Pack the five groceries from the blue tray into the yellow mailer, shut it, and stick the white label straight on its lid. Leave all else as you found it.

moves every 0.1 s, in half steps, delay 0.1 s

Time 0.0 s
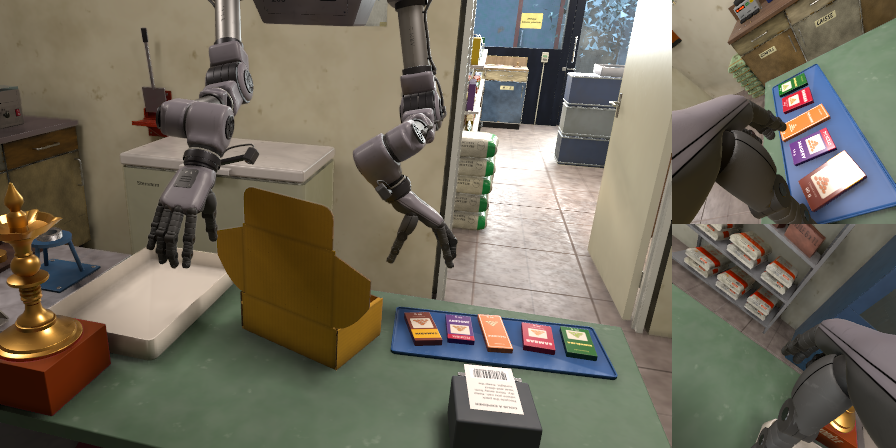C520 R443593473500600500474500403096t515488623i526605624m505606625r484606622l460602603e441536578 L546610504497600492400497499096t515512623i526395624m505394625r484394622l460398603e554550584

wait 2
Lr501511501l500502501
Lr504542494l505524507
Lr505562467l511553495
Lr503549448l512559467
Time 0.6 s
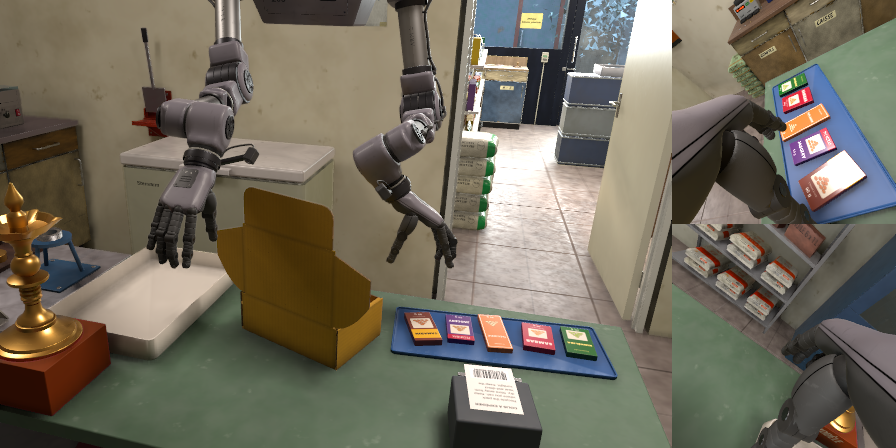C520 R443593473500600500474500403096t515488623i526605624m505606625r484606622l460602603e441536578 L546610504497600492400497499096t515512623i526395624m505394625r487425619l464414609e554550584

Lr501521459l507536454
Lr500504480l501509467
Lr500501493l499498486
Lr500500495l500499494
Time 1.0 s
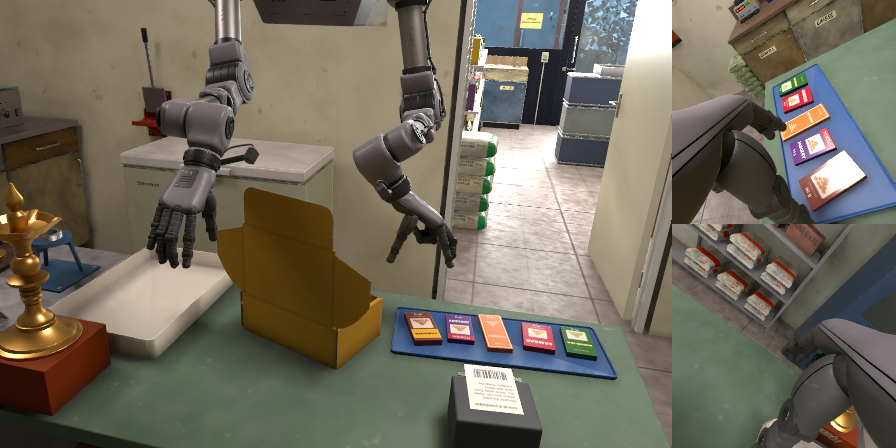C520 R443593473500600500474500403096t515488623i526605624m505606625r484606622l460602603e441536578 L546610504497600492400497499096t515512623i526395624m505394625r489461570l473463564e554550584

L506516495502498499500t500497501i500503501m500504500
L515540489505496497500t500493501i499507501m500507500r500499498
L524562484507494497500t500490501i499510501m500510500
L529576482509494496500t500494500i499510500m500510500
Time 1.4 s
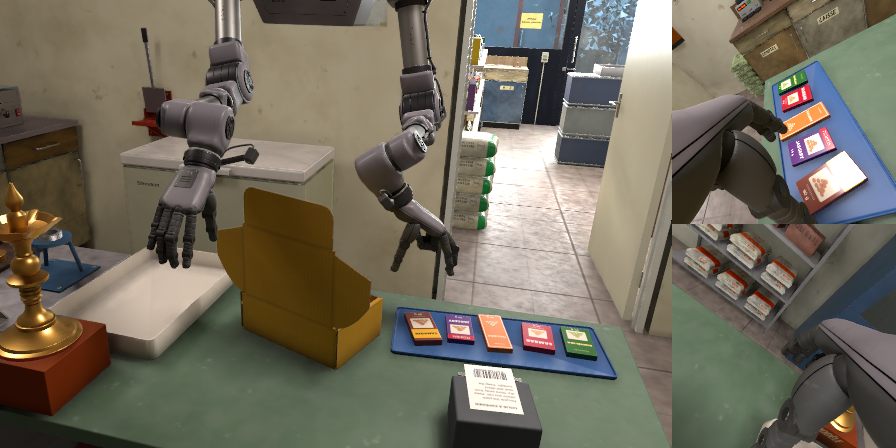C520 R443593473500600500474500404096t515488623i526605624m505606625r484606622l460602603e441536578 L548615503498600494400498497092t515507624i525401626m505399625r489460566l473462560e553549581

L531576481509494496500t500495500i500503500m500505500
L525562483507494497500t500499500i500499500m500501500
L516540492504496498500t500490501i500503500m500504500r500500499l500500499
L508518498t500497500i500501500m500502500r500500501
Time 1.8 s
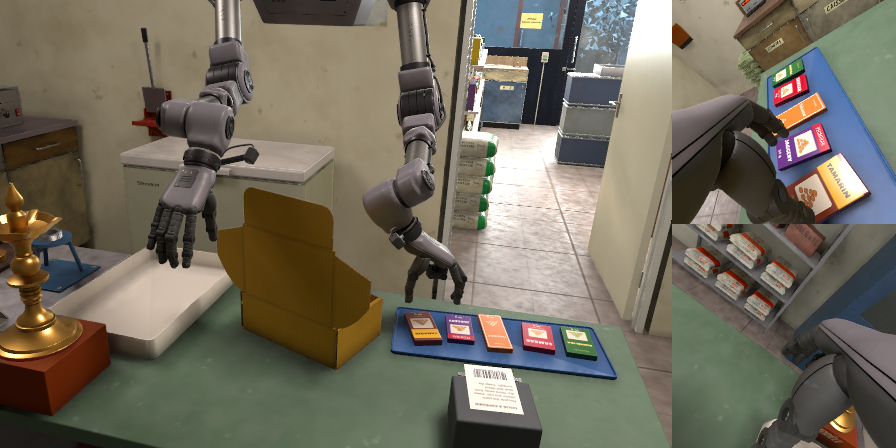C520 R443593473500600500474500404096t515488623i526605624m505606625r484606622l460602603e441536578 L554630499501600500400501493080t515501624i525405626m505406625r489460566l473462560e550547571

Lt500497500r500500501
Lt500502500m500501500
Lt500499500i500503500l500500501
Lt500496500i500501500m500502500r500500499l500501500
Lt500488500i500504500m500505500r500500497l500500498
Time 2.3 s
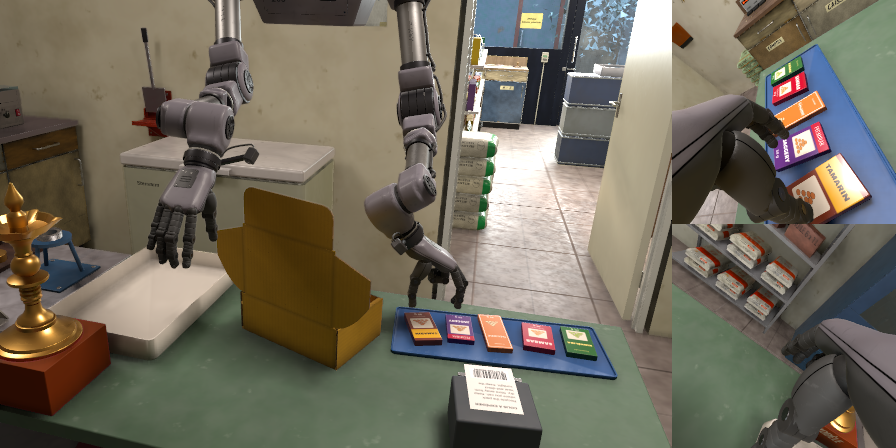C520 R443593473500600500474500403096t515488623i526605624m505606625r484606622l460602603e441536578 L555631499501600500400501492073t515497625i525409626m505409625r489460567l473462559e550547569

Lt500501500i500501500m500501500r500500499l500500501
Lt500504500m500499500r500500501l500500501
hold
hold
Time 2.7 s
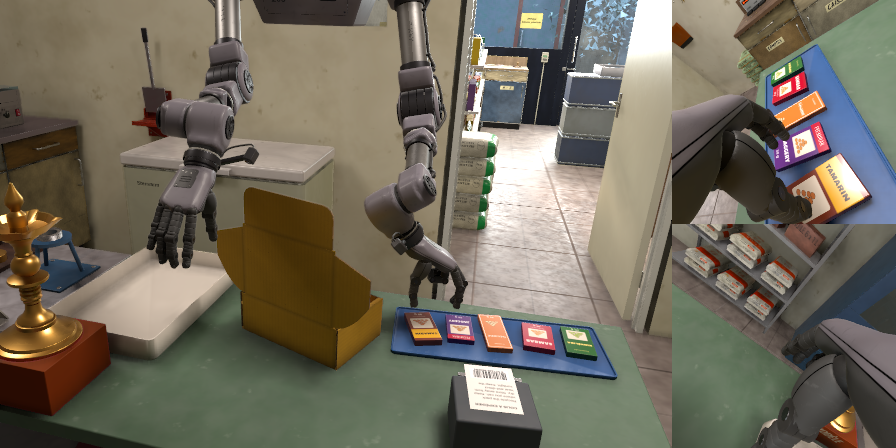C520 R443593473500600500474500403096t515488623i526605624m505606625r484606622l460602603e441536578 L555631499501600500400501492070t515495625i524410626m505411625r489460566l473463560e550547569

hold
L486524498t500499500m500502500
L472546498t500500499i500499500m500501500
L470552497t500496500i500501500m500502500r500500499l500500499
L481546498t499500500i500500499r500500499l500500499
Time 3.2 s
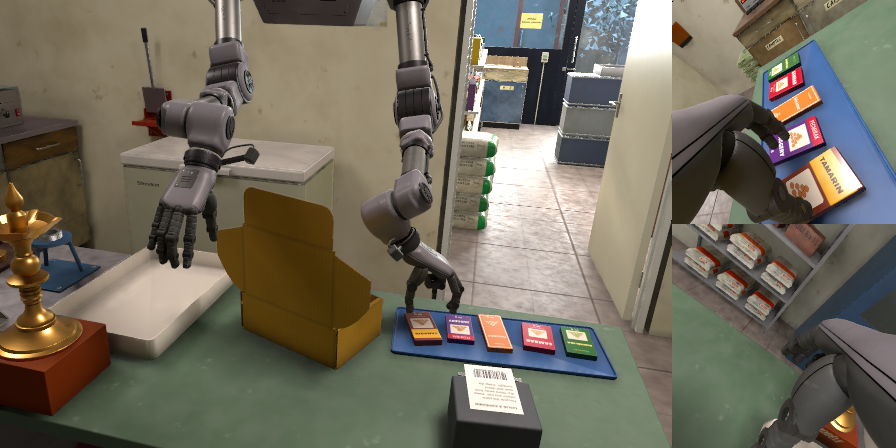C520 R443593473500600500474500403096t515488623i526605624m505606625r484606622l460602603e441536578 L552635499501600500400501492070t515495625i524410626m505411625r489460566l473463560e547546566

L493540499t500499500i500503500r500501500l500499500
L496532500t500497500i500499500m500502500r500500501l500500501
L498518501t501492500i500502501m500504500r500500499l500500499
Lt500499500i500501500m500501500r500499500l500501500
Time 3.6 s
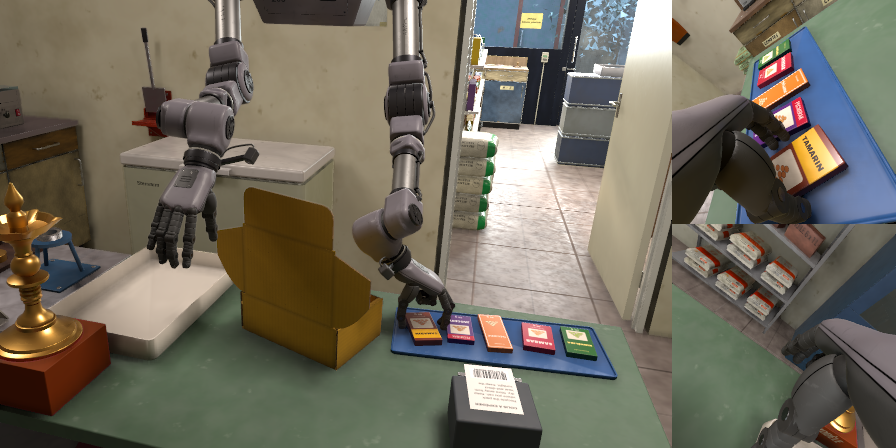C520 R443593473500600500474500404096t515488623i526605624m505606625r484606622l460602603e441536578 L549644499501600500400501492067t515493624i524411626m505413625r489460566l473462559e541542557

L502500499t500502500i500502500m500499500
Lt500499500i500499500m500502500r500500501l500500501
Lt500494500i500502500m500506500
Lt500491500i499505500m500509500
